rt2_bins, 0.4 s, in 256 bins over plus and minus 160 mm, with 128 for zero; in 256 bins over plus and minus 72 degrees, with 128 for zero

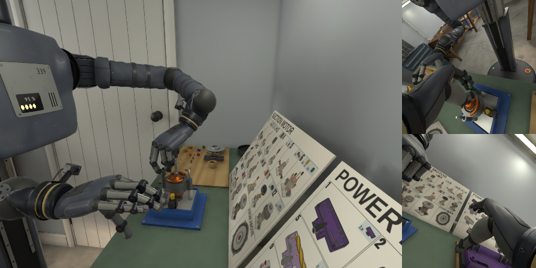R 414 -124 126, 76 11 -64, 65 -3 76, 96, tips 15 -12 123, 21 106 124, 4 106 125, -13 107 122, -28 104 102. L 393 80 121, -10 -2 -99, 71 70 -9, 11, tips 15 -35 124, 25 -65 126, 6 -58 124, -10 -43 56, -22 -42 51. Base. Camera 561 -421 372, -12 95 -28, 99 12 -1

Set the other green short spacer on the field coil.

0 128 128 128 128 128 128 0 128 128 128 128 128 128 128 128 128 128 128 128 128 128 128 133 173 149 129 127 153 184 128 131 129 128 128 128 128 124 129 128 129 132 128 129 131 128 128 128
